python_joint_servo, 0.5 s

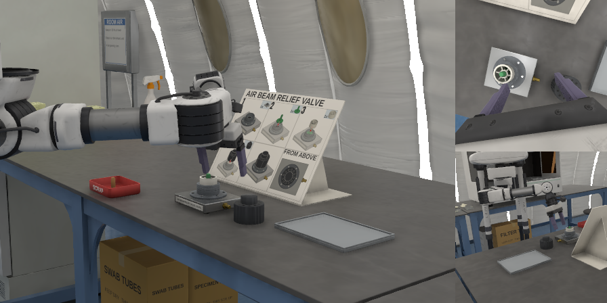R joints 28 92 -85 103 -97 79 30, 752 248 109, 24 21 -95, 71 -70 2, 92. Torso joints 643. Base. Camera 231 -1321 464, 31 93 -18, 95 -32 0
arm.servo_j([0.486, 1.611, -1.483, 1.797, -1.692, 1.381, 0.529])
arm.gripper.move(0.092)
torso.move(0.643)
base.move(0.000, 0.000, 0.000)

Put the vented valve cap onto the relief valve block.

arm.servo_j([0.499, 1.640, -1.521, 1.574, -1.506, 1.570, 0.017])
